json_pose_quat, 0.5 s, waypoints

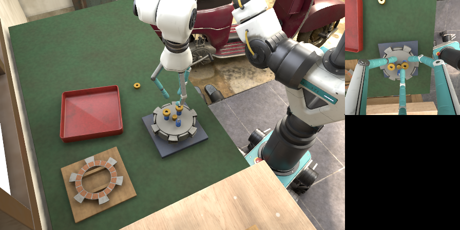R 427 -304 131, -1 -1 -100, -63 78 -1, 35, tips 0 -24 199, 20 12 200, -20 12 199. Camera 814 87 787, -41 -42 -81, -73 68 2
{"arm": {"position": [0.427, -0.304, 0.131], "rotation": [0.005, 0.331, -0.943, 0.005], "gripper": 0.035, "thumb": [0.000, -0.024, 0.199], "index": [0.020, 0.012, 0.200], "middle": [-0.020, 0.012, 0.199]}}

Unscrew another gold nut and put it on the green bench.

{"arm": {"position": [0.427, -0.281, 0.123], "rotation": [-0.002, 0.306, -0.952, 0.000]}}
